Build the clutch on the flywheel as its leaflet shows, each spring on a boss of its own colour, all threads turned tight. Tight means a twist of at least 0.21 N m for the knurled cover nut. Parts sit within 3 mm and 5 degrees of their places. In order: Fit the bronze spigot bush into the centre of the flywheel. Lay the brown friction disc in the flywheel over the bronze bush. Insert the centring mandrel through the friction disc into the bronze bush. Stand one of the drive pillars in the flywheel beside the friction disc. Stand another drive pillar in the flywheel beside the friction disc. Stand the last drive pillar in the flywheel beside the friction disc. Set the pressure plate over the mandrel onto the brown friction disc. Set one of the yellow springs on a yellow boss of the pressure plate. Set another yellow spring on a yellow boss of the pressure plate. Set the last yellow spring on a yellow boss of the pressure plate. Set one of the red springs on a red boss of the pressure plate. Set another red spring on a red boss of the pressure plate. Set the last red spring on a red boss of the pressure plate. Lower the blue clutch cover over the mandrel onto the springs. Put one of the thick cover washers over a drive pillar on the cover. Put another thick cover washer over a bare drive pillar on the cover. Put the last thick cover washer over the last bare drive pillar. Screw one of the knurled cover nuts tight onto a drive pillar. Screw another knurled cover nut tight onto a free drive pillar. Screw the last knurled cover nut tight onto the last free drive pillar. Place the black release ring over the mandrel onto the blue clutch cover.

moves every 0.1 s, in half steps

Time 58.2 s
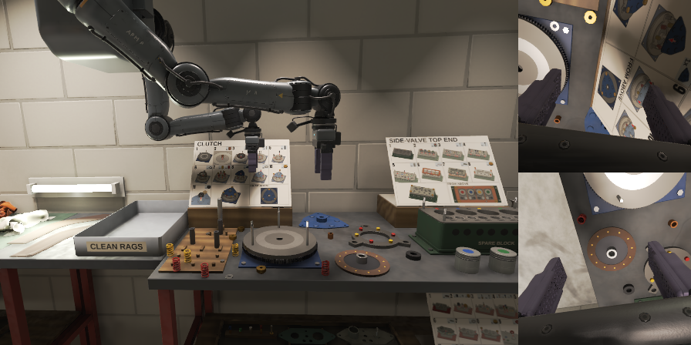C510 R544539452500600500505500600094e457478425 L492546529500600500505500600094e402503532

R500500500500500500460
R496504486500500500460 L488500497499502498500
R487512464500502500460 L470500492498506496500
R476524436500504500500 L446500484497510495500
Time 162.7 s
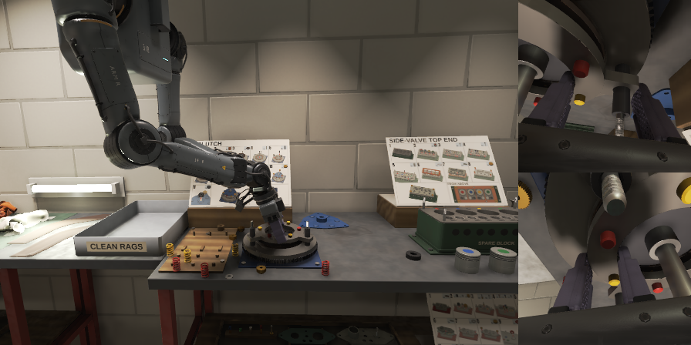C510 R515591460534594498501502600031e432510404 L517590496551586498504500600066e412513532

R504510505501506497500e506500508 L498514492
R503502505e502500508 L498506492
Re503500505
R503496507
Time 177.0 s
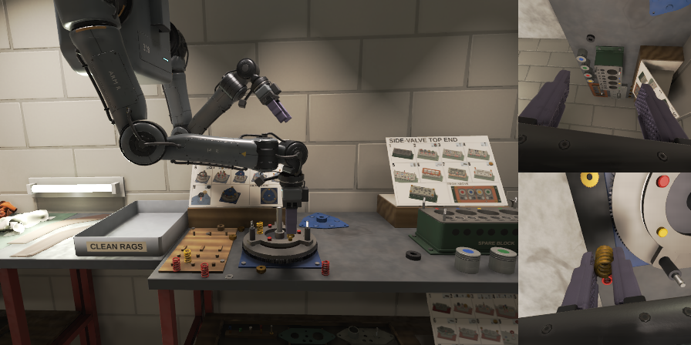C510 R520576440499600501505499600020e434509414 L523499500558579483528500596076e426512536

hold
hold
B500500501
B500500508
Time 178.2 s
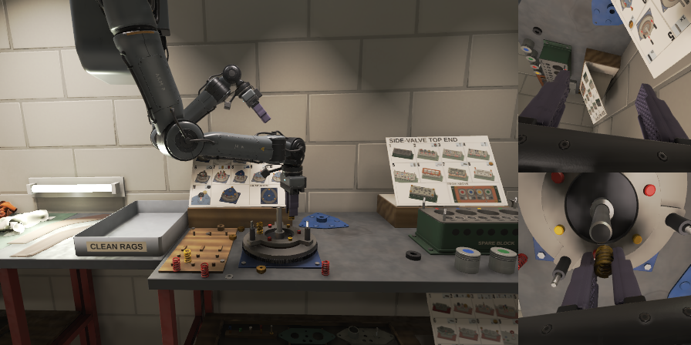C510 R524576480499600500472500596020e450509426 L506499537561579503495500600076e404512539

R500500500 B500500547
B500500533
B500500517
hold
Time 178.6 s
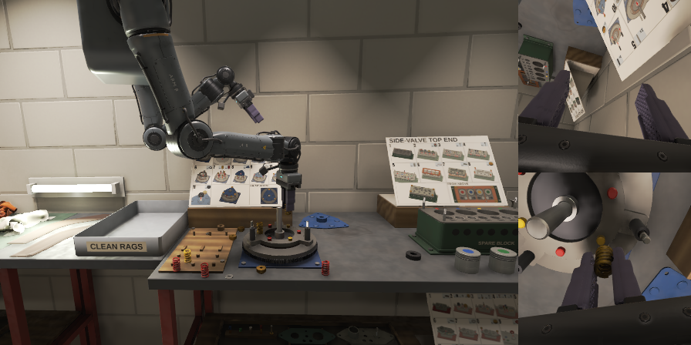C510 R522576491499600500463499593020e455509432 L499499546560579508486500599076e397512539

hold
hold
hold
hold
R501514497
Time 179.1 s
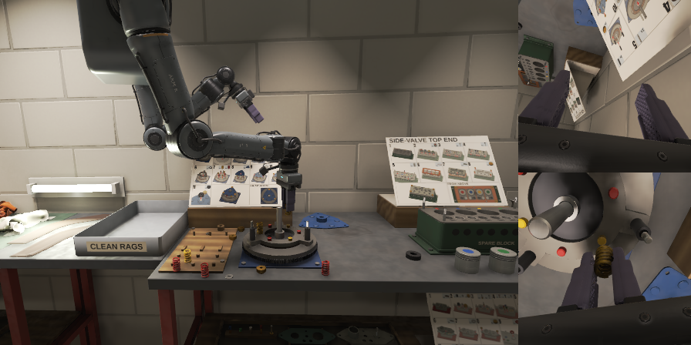C510 R523576490499600500464499593020e455509431 L500499545560579508486500599076e397512539

R500528496
R500528496
R501522497
R500512500
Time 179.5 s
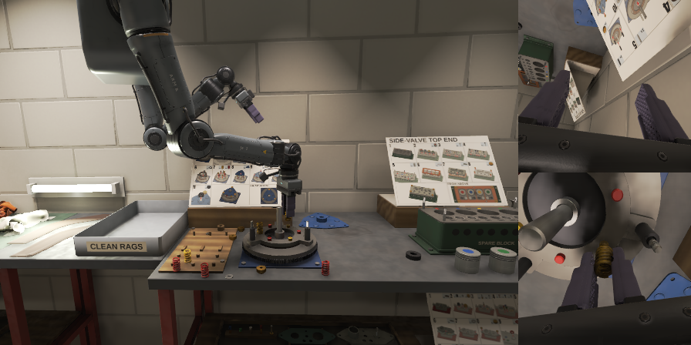C510 R523582489499600500464499593020e455509431 L500499545560579508486500599076e397512539

hold
R500500500
hold
R502502499
R501510497
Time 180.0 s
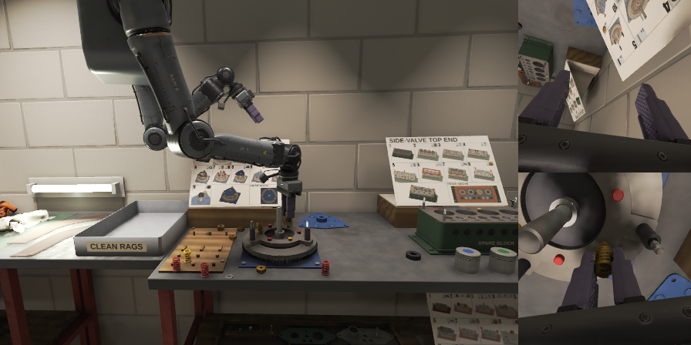C510 R523582489499600500464499593020e456509431 L500499545560579508486500599076e397512539

R501520497497500499500
R500522500
R500518500
R499512498
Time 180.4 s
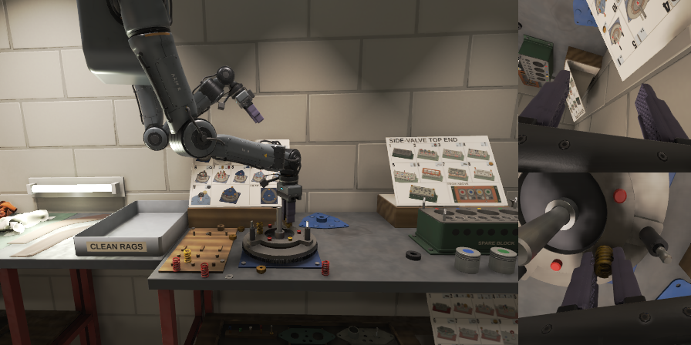C510 R523586489500600499464501593020e457509432 L500499545560579508486500599076e397512539

hold
hold
R500502500500500500510
hold
hold
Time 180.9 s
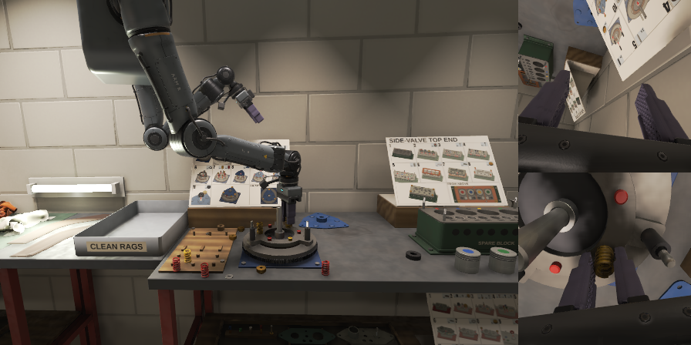C510 R523587489500600499464500593030e457509432 L500499545560579508486500599076e397512539

hold
hold
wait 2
R500478500
R500452500
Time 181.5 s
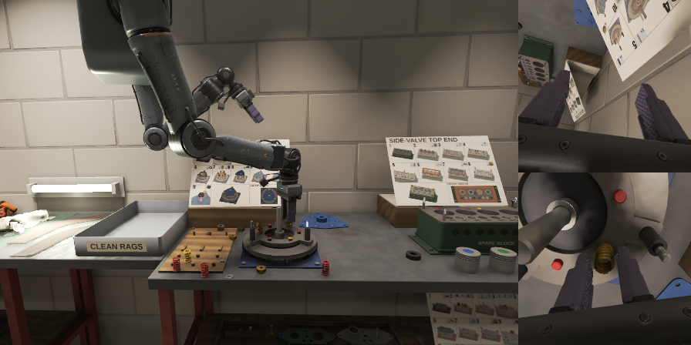C510 R523584489500600500464500593030e457509431 L500499545560579508486500599076e397512539

R500426500
R497410499500500500506
R478412491
R456428481
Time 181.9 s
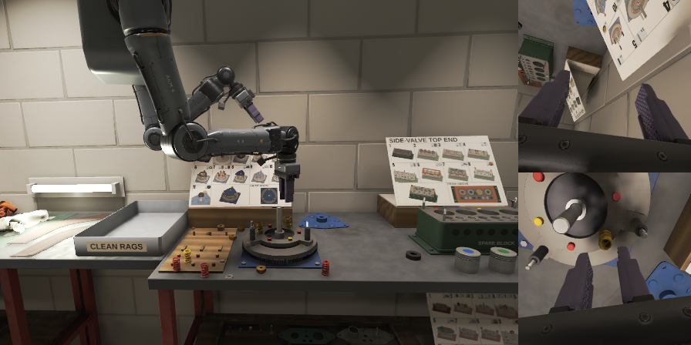C510 R520565488500600500464500593030e452510429 L500499546560579508486500599076e397512539

R430466469499496503500
R413502461
R405522459500496500500
R405526459500496500500
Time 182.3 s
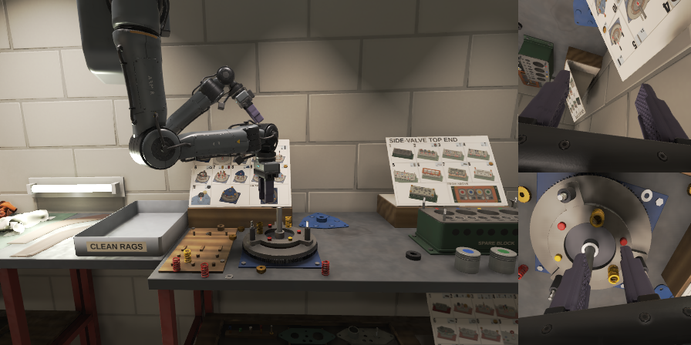C510 R501565479500600500461500592036e437513419 L500499545560579508486500599076e397512539

R406526460
R409526461500498500500
R408528459500496500500
R408528459
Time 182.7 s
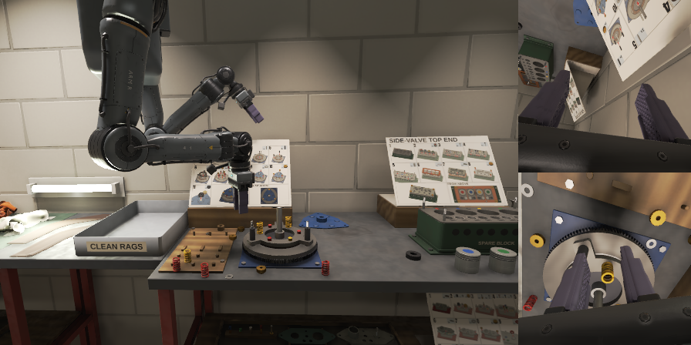C510 R480571470500600500459500591036e424511402 L500499545560579508486500599076e397512539

R409526461501496502500
R409526461
R408526459500496500500
R410526459
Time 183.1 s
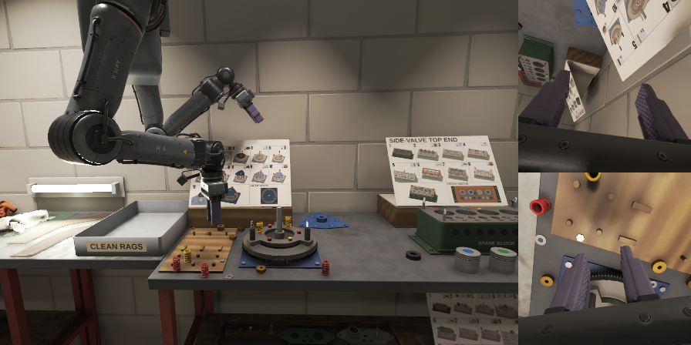C510 R459577462500600500456500590036e418505385 L500499545560579508486500599076e397512539

R413530461500496500500
R418536466
R436546473
R458552482501498502500
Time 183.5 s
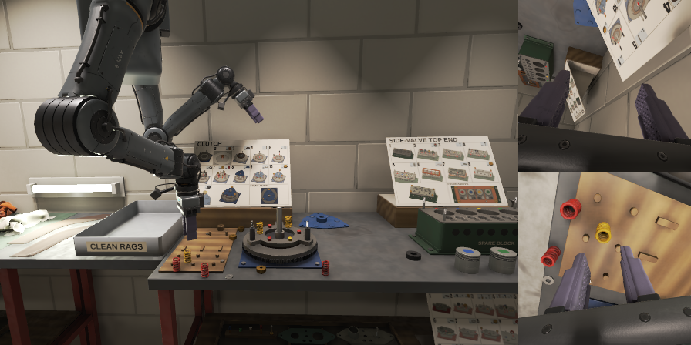C510 R443586454500600500455500589036e424500372 L500499545560579508486500599076e397512539

R479546492e507502501
R490536498e508506507
R499520498e501504506
Re495502504
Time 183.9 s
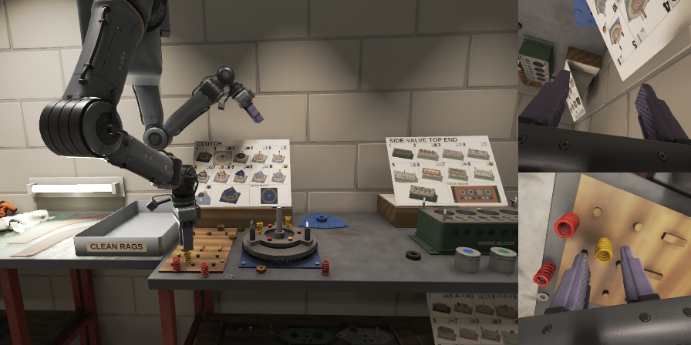C510 R441592454500600500454500589036e425501372 L500499545560579508486500599076e397513539

hold
hold
hold
hold
R502518499499500498500
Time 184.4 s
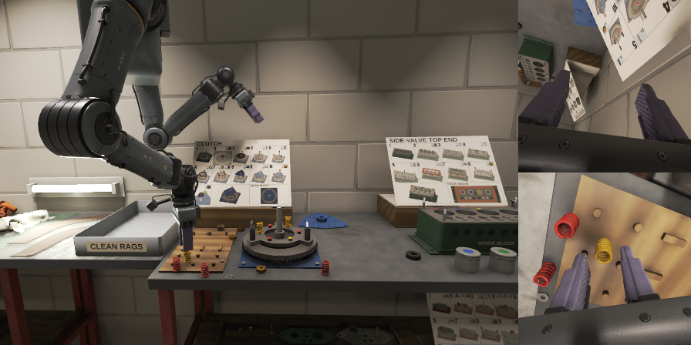C510 R441593454500600500454500589036e425501372 L500499545560579508486500599076e397513539

R504534500
R503534501
R500526500
R500516500
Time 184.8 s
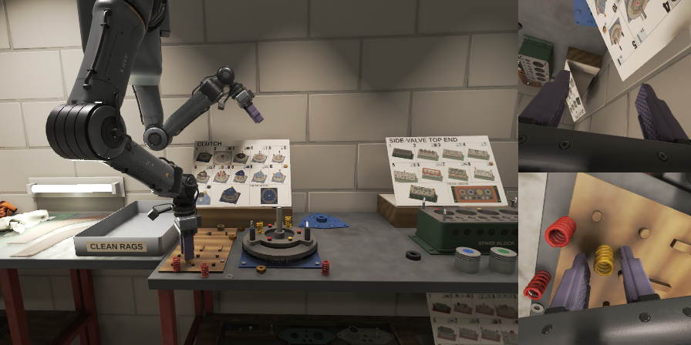C510 R442600454500600500454500589036e426502375 L500499545560579508486500599076e397513539

hold
R500500500
R500500500500500500463
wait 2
R500500500
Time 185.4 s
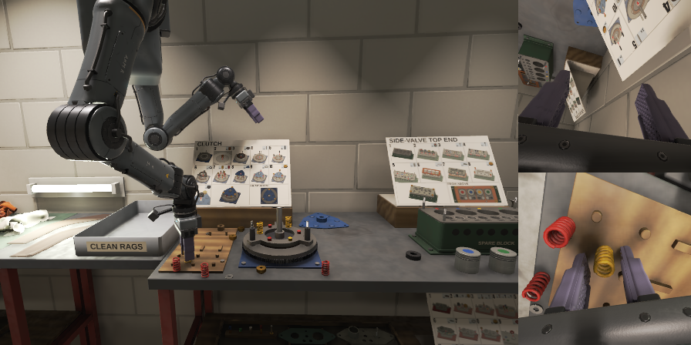C510 R442600454500600500454500589032e426503375 L500499545560579508486500599076e397513539

hold
hold
hold
hold
R500476500
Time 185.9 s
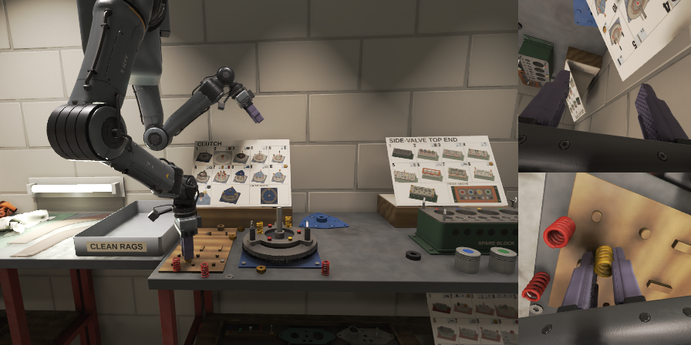C510 R442600454500600500454500589021e426503375 L500499545560579508486500599076e397513539

R502448499
R508424498
R521410503
R553418508
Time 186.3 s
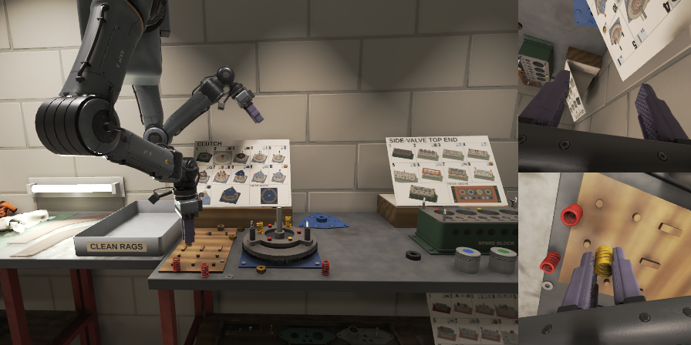C510 R444584454500600500454500589021e425500371 L500499545560579508486500599076e397513539

R582440510
R600460510
R604474509
R608478509
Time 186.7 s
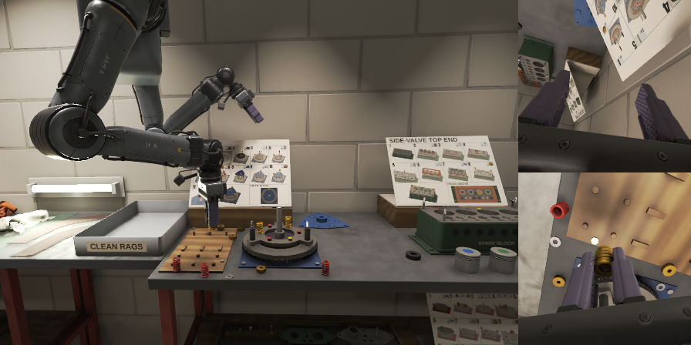C510 R464574456500600500454500589021e412504384 L500499545560579508486500599076e397513539

R609478510
R609478510
R608478509
R609476510
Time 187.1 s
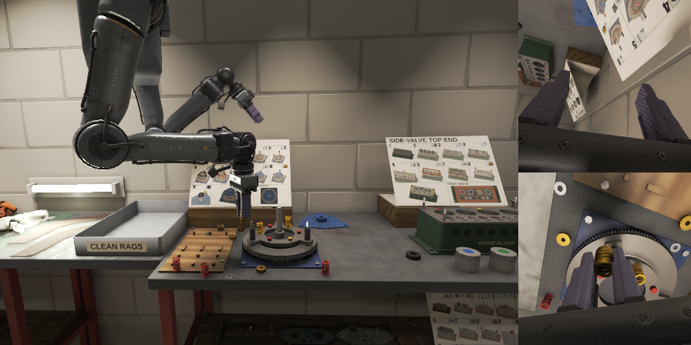C510 R489570458500600500454500589021e417510404 L500499545560579508486500599076e397513539

R607478511
R606480510
R602488509
R586510508
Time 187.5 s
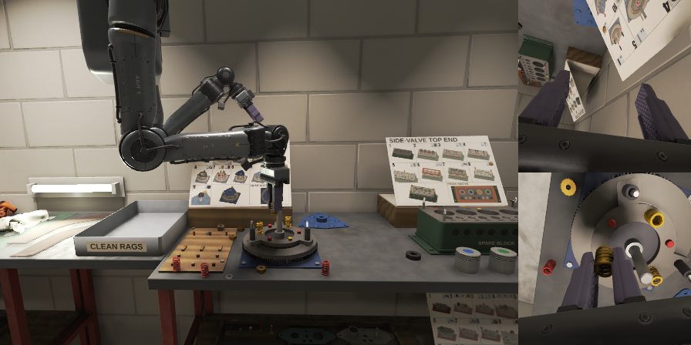C510 R512566460500600500454500589021e433513417 L500499545560579508486500599076e397513539

R562536506
R534556502
R513564500
R502558499
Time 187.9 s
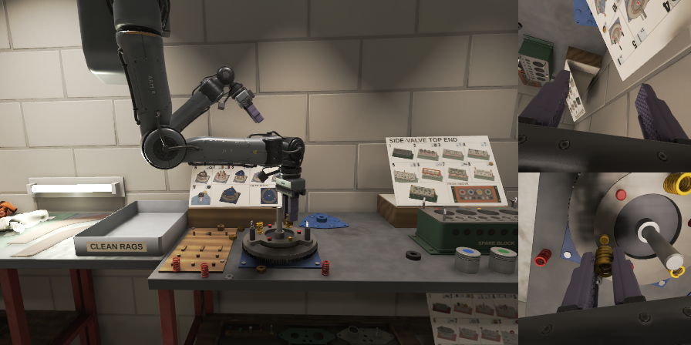C510 R521576461500600500454500589021e442513418 L500499545560579508486500599076e397513539

R500544500
R500524500500500500500
hold
hold
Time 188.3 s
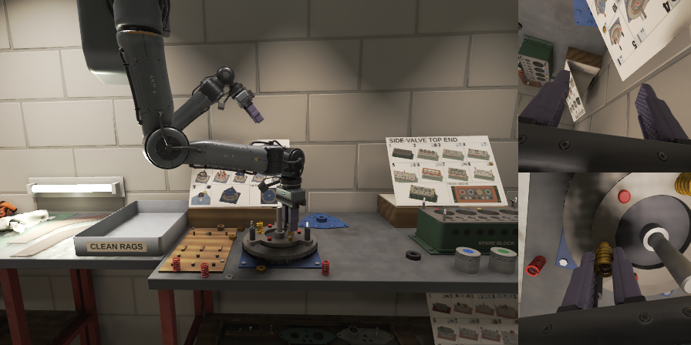C510 R521583461500600500454500589021e444513418 L500499545560579508486500599076e397513539

hold
R497510499
R498518501
R500520500
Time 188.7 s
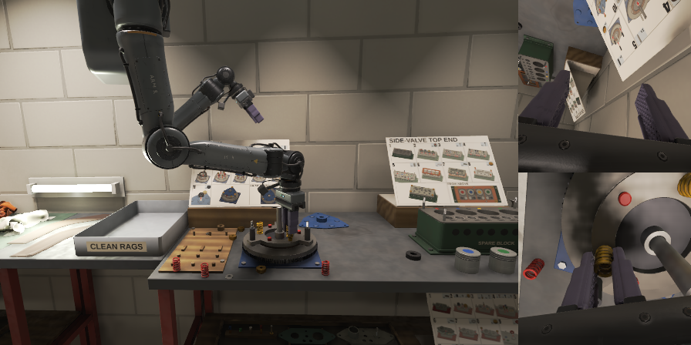C510 R521585461500600500454500589021e444513418 L500499545560579508486500599076e397513539

R502518499
R500512500
hold
hold
hold
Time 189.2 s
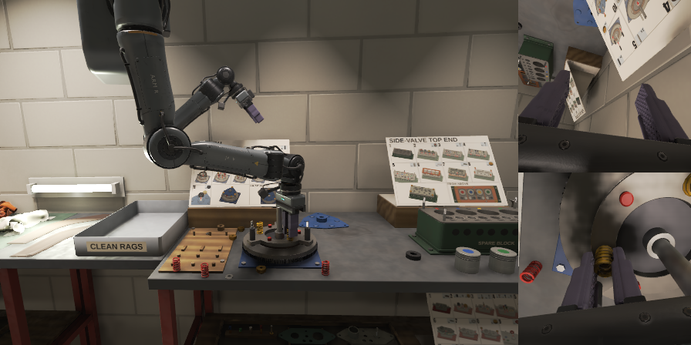C510 R521587461500600500454500589021e445513418 L500499545560579508486500599076e397513539

R500500500502500499510
R500502500
hold
hold
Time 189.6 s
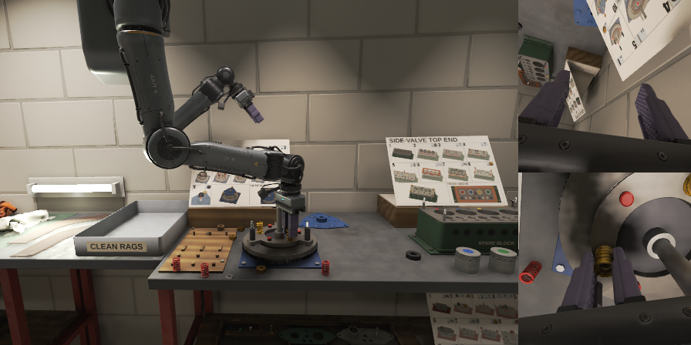C510 R521587461500600501454500589022e444513418 L500499545560579508486500599076e397513539

hold
hold
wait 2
R500476500
R497450499500500500506
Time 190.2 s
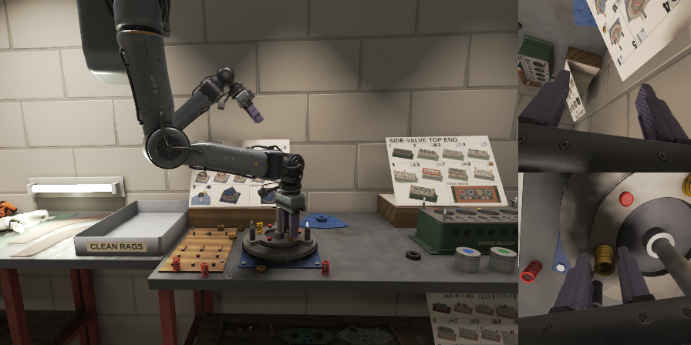C510 R521585461500600500454500589031e444513418 L500499545560579508486500599076e397513539

R483432497
R463426491498498501500
R433450485498496501500
R411482480500494500500
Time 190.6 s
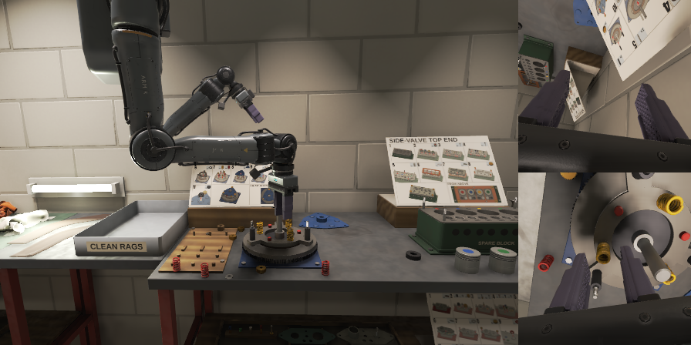C510 R513571459501600500453500588037e434513415 L500499545560579508486500599076e397513539

R398502475500494500500
R397510474498494501500
R399514474498494501500
R399514477501494502500
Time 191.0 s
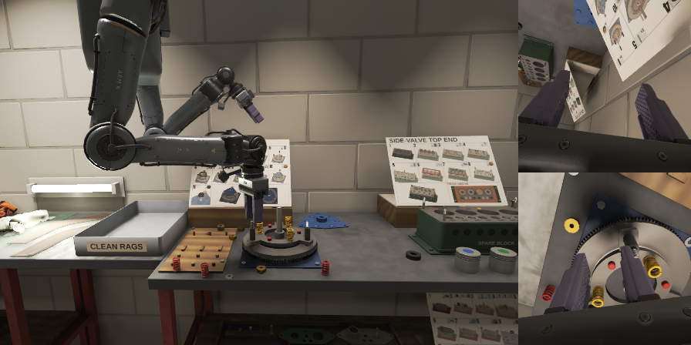C510 R491573454501600499449501586037e417510402 L500499545560579508486500599076e397513539

R399512477501494502500
R399512477500494500500
R400512476500494500500
R400512476501494502500
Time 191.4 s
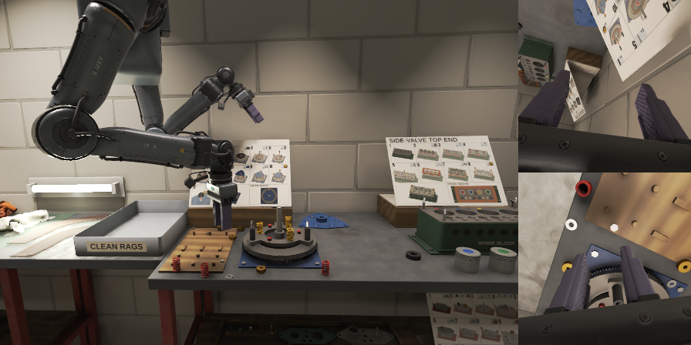C510 R468575449501600500445501583037e407502384 L500499545560579508486500599076e397513539

R401512478501494502500
R401514478500494500500
R408522479500494500500
R418534481
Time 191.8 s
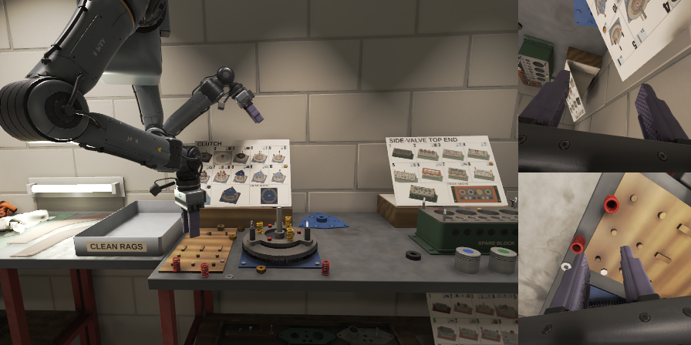C510 R446579443501600499441501581037e417493364 L500499545560579508486500599076e397513539

R439548487501496502500
R463556491e523504502
R483550497e510510511
R496538500e497510512
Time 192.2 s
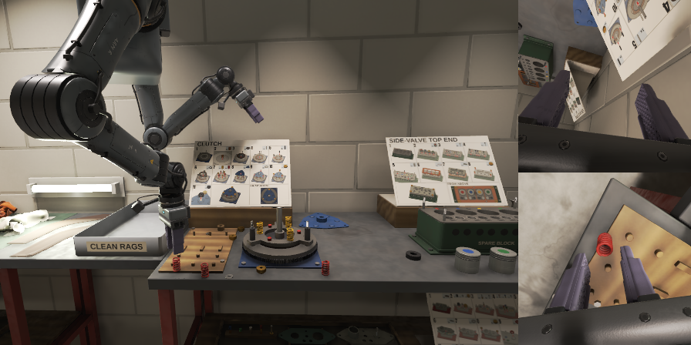C510 R437590441500600500440500580037e425493362 L500499545560579508486500599076e397512539

R497520499e493506508
Re497502504
hold
hold
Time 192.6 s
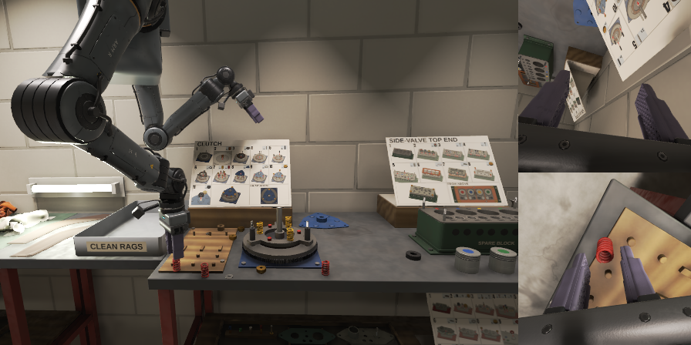C510 R437593441500600500440500580037e424494363 L500499545560579508486500599076e397512539

R499516503
R501534502
R501534502
R501526502500500500463
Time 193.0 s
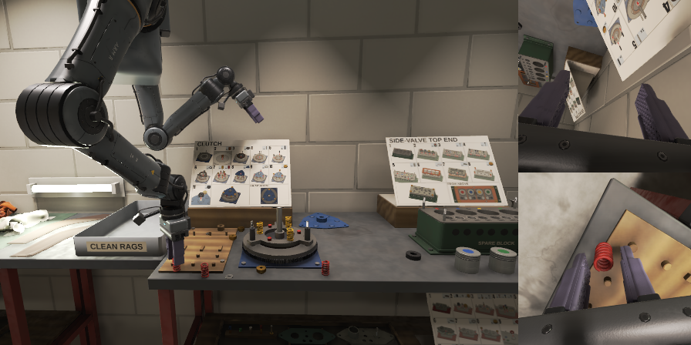C510 R437598441500600500440500580037e423496365 L500499545560579508486500599076e397512539

R500516500
hold
hold
R500500500
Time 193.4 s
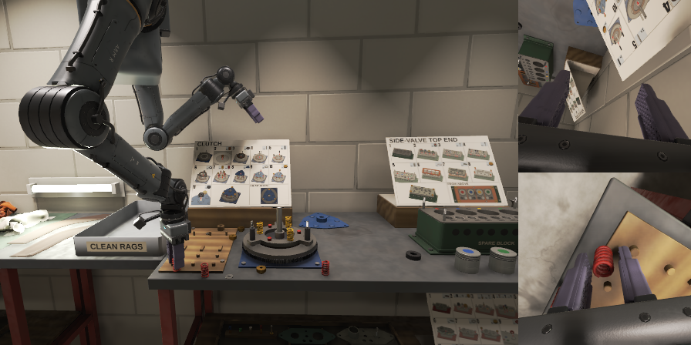C510 R437600441500600500440500580025e423496366 L500499545560579508486500599076e397512539

hold
hold
hold
hold
R506478504
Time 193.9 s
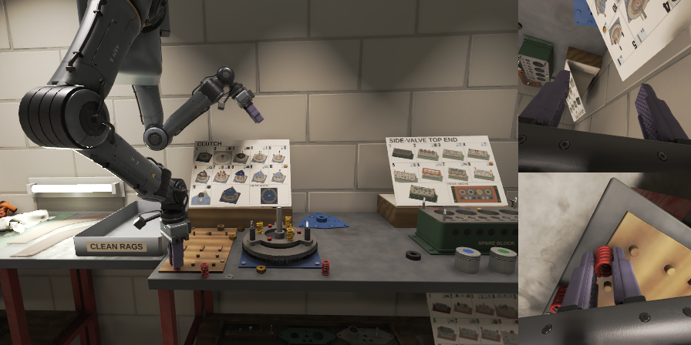C510 R437600442500600500440500580021e423496367 L500499545560579508486500599076e397512539

R517456512
R540450528
R563454543
R577460555
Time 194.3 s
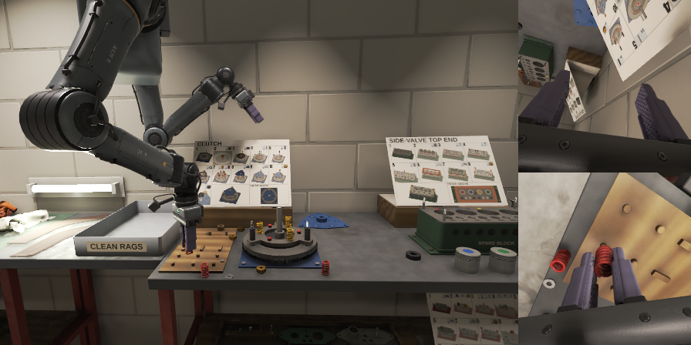C510 R447589449500600500440500580021e421498368 L500499545560579508486500599076e397513539

R580468557
R583472558
R585474557
R585474559
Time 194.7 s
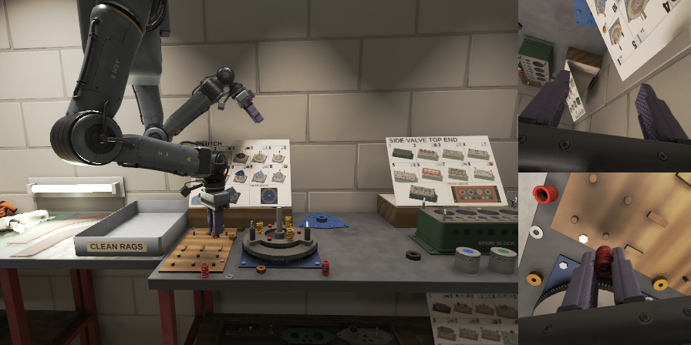C510 R466583462499600500440500580021e418506385 L500499545560579508486500599076e397512539

R583472558
R583472558
R583472558
R583472558
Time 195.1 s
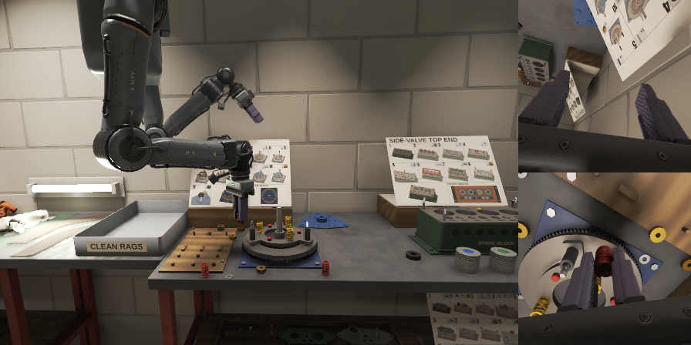C510 R484577475499600500440500580021e426512404 L500499545560579508486500599076e397512539

R583472558
R583478558
R579488555
R563512543
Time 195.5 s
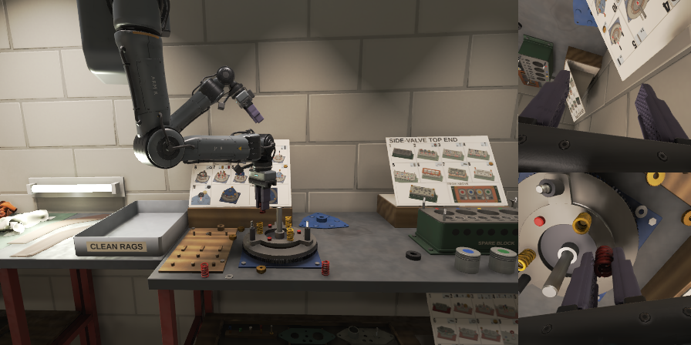C510 R502573487499600500440500580021e439513420 L500499546560579509486500599076e397512539

R542536529
R519544513
R507538506
R500522500
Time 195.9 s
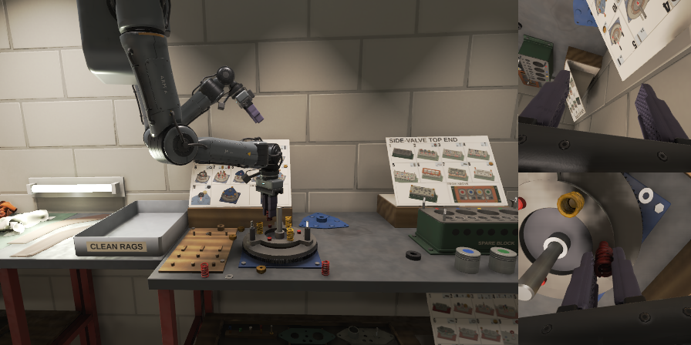C510 R506582490500600500440500580021e447512425 L500499545560579508486500599076e397512539

hold
hold
R500500500
R500502500
R502510499
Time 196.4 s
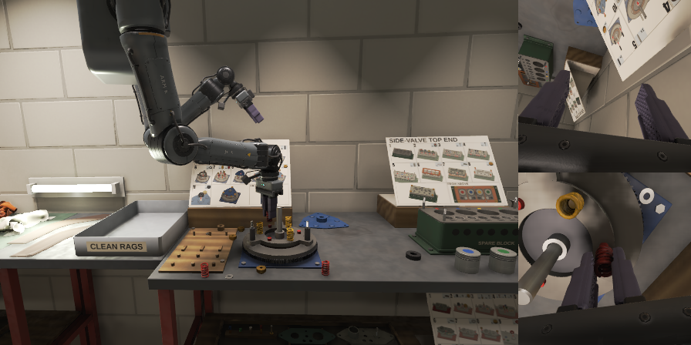C510 R506582490500600500440500580021e447512424 L500499545560579508486500599076e397512539

R504520498
R502524499
R500520500
R500512500
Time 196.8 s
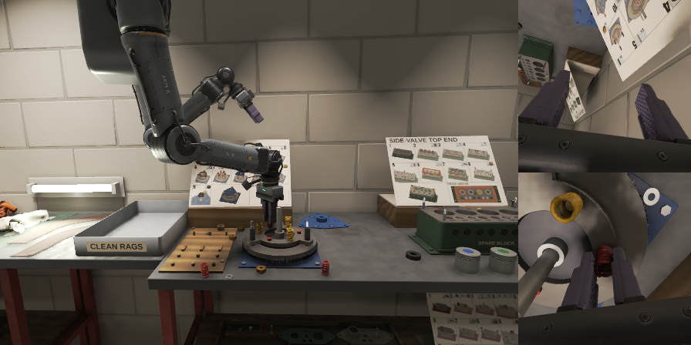C510 R506587490500600500440500580021e448512425 L500499545560579508486500599076e397512539

hold
hold
R500502500501500502510
R500502500501500502509
hold
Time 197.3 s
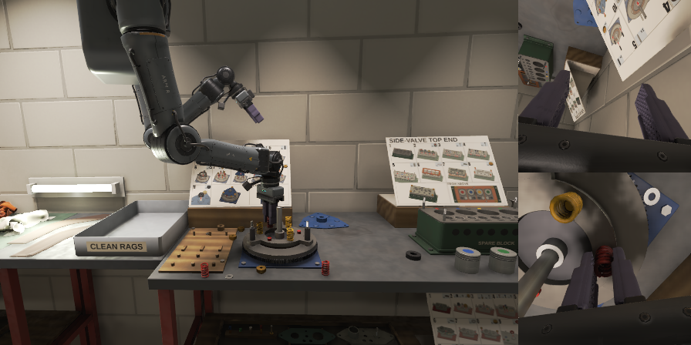C510 R507587490499600500440499580021e448512425 L500499545560579508486500599076e397512539

hold
hold
hold
hold
hold
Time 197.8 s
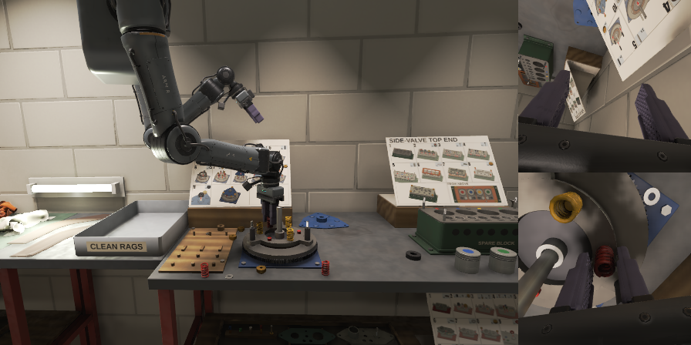C510 R507587490499600500440499580030e448512425 L500499545560579508486500599076e397512539

R500476500
R496450497500500500507
R487428486
R473422471
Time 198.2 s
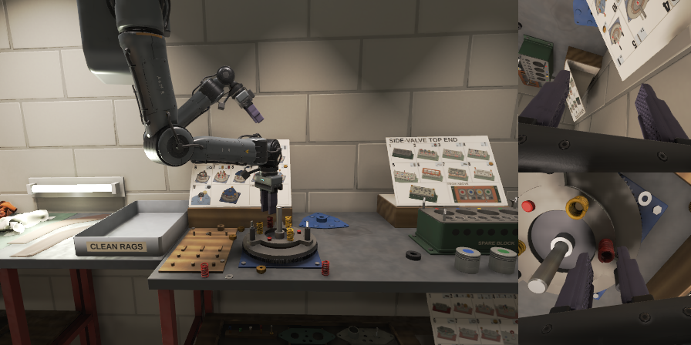C510 R505575488499600500440499580031e444512424 L500499546560579508486500599076e397512539

R453450447499500498500
R437484428
R428504417
R428512419
